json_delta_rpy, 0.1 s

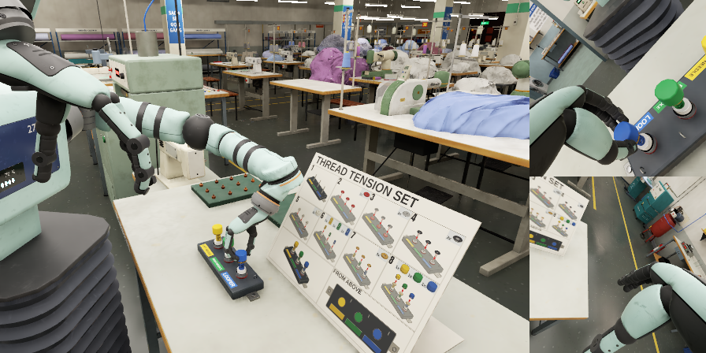R 468 -310 1225, 0 0 -100, 100 0 0, 81, tips 13 -10 103, 18 89 104, 3 90 105. L 504 88 882, -2 -2 -100, 79 61 -3, 19, tips 13 -23 104, 20 -55 105, 5 -54 105. Base. Camera 664 -575 1336, -14 92 -37, 99 15 -1

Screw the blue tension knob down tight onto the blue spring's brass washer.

{"left": {"rotation": {"roll": 0.1, "pitch": 0.0, "yaw": 1.5}, "grip": 0.21, "thumb": {"thumb_x": 0.0, "thumb_y": 6.1, "thumb_z": 1.0}, "index": {"index_x": 0.1, "index_y": -4.1, "index_z": 1.1}, "middle": {"middle_x": 0.5, "middle_y": -3.0, "middle_z": 1.0}}}
